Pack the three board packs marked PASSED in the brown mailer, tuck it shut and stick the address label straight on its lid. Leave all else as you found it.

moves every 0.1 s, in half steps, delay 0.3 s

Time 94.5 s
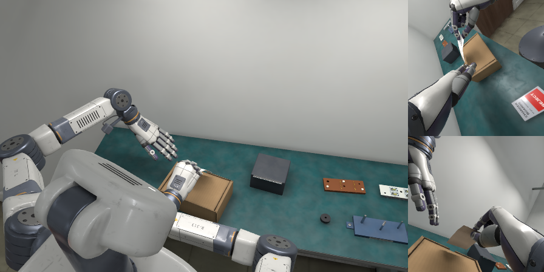C544 R486711436536558573530419550000t515543623i517553625m507545563r490542556l478542551e538702355 L444721466486598512407483534030t555397575i527356596m504346602r482355598l460377585e373670414

R500520500504506506500e485524485 L517506490
R500526500505508509500e478534480 L525508487
R502526501505508509500e478532480 L524506491
R502516501e489520486 L516504494
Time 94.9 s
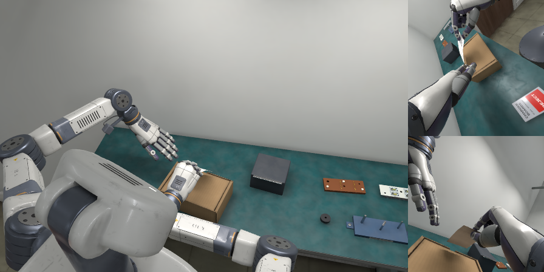C544 R486713436536558574532419548000t515543623i517553625m507545563r490542556l478542551e537704354 L446722465486598512407483534030t555397575i527356596m504346602r482355598l460377585e374671414

hold
hold
hold
R499510497 L520506489
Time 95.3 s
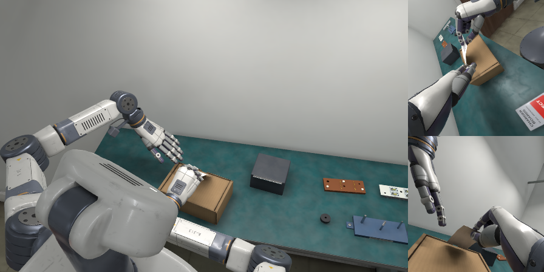C544 R486716436536557574537419546000t515543623i517553625m507545563r490542556l478542551e534708351 L449723464486598512407483534030t555397575i527356596m504346602r482355598l460377585e375672415

R497520497499502502500 L542512479
R494530489e486522481 L560518472
R491534481e484532471 L560520472
R491536476e487532470 L552520475
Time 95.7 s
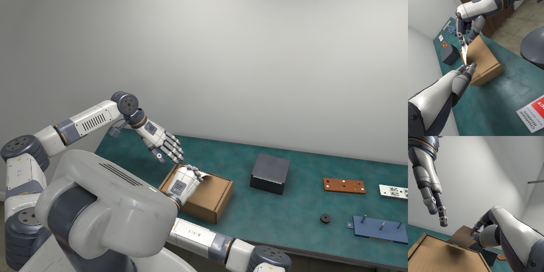C544 R486718435536558573537419545000t515543623i517553625m507545563r490542556l478542551e534709350 L453724462486598512407483534030t555397575i527356596m504346602r482355598l460377585e376673415

R490536478t502510496 L542520479
R491536481e487524475 L531522485
R492536483e483528469 L522528490
R495524491e487522475 L511534494
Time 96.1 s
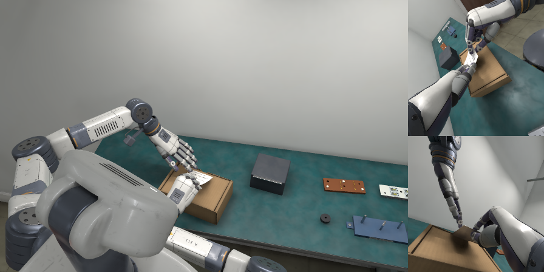C544 R484725432536558573538419545000t515543623i517553625m507545563r490542556l478542551e531714345 L463728457486598512407483534030t555397575i527356596m504346602r482355598l460377585e382675417

L503538497
L501536498
R500500500t502508497i501491496 L500528500
Rt501503499i500497499 L500518500
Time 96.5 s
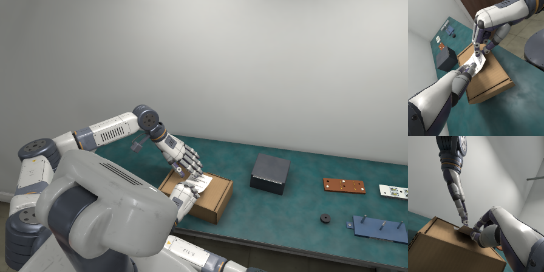C544 R483729429536558573538419545000t516543623i517553625m507545563r490542556l478542551e529718341 L466734455486598512407483534030t555397575i527356596m504346602r482355598l460377585e384678417

Rt500499500i500501500 L500514500m500502502
Rt500497500i500503500
Rt500495500i500505500 Lm500503504
Rt500492500i499507500m500498503r500499502l500498504 L500508500m500504504
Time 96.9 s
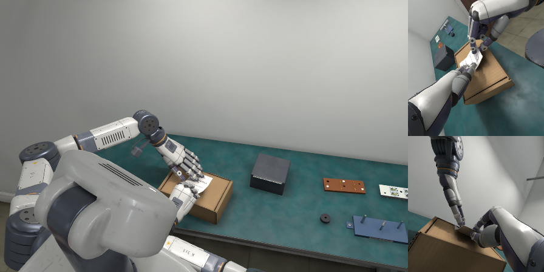C544 R483729429536558573537419545000t515542623i517554625m507545563r490542556l478542551e529718341 L466737455488599512407485534031t555397575i527356596m505344599r482355598l460377585e384679416

R500500500t500491501i499505501m500499507r500498506l500499503 Lm499504505
R497500497t500492501m500499505r500500505l501498506 Lm499505505
R497500492t500494501m500500503r500499503l501499504 Li500501501
R494500489m500500502r500500502l500500503 Lm499506506
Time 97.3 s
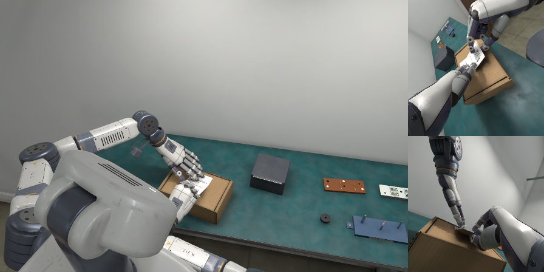C544 R483730429536558573537419545003t515534624i516560625m507543566r490541559l478540553e529718341 L466737456489599512407485534031t555397575i527356596m505344599r482355598l460377585e383680416

R491500485r500500502l500500502 Lm499505505
R489498484t500500499m499500502r500500502l500500502 L498508499
R491498485m499500502r500500502 Lm498504505
R493498486t500501500m500500502r500500502
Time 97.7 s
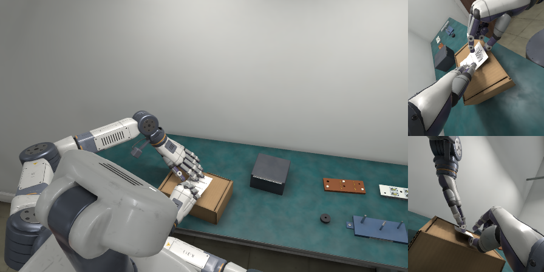C544 R483730428536558573537419545008t515529625i516561626m507543570r490541563l478540557e529719340 L466737455489599512407486534031t555397575i527357597m506345599r482355598l460377585e383680416

R495500487t500502500m500500502r500500502l501500501 Lm498505506
Rm500500502 Lm497506508
R496500494t500502500m500500502r500499501
Lm497507509
